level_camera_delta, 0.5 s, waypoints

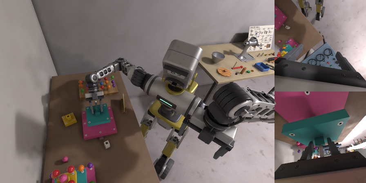R -185 827 621, 21 73 -65, 95 0 30, 46. L 235 457 237, 0 100 0, 80 0 -60, 110. Base. Camera 962, 6 71 70, 100 -9 0

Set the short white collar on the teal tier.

R488421537 B500500500
